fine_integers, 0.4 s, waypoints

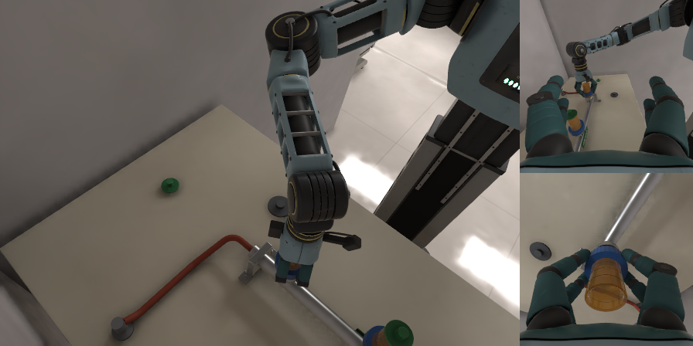R 519 -221 139, -1 0 -100, 92 40 -1, 40, tips 19 -28 131, 19 28 131, -19 30 131, -19 -30 131. L 423 92 343, -9 -99 -7, -99 10 -10, 112, tips 19 66 131, 19 -66 131, -19 -66 131, -19 66 131. Base. Camera 797 -167 753, -53 -28 -80, -55 83 8
51946,-22096,13869,-17122,-26254,38,4028,1862,-2831,13080,1857,2817,13107,-1857,2968,13096,-1857,-3002,13092,42312,9244,34258,11365,-13778,11844,11170,1858,6611,13104,1857,-6614,13101,-1857,-6614,13101,-1857,6614,13101,0,0,0

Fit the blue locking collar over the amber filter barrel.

51946,-22096,12469,-17120,-26276,8,2606,1876,-2011,12872,1957,1625,12881,-1757,1562,12796,-1757,-1615,12791,42349,9227,34239,11354,-13783,11852,11170,1858,6612,13103,1857,-6616,13100,-1857,-6616,13100,-1857,6616,13100,-51,84,-5
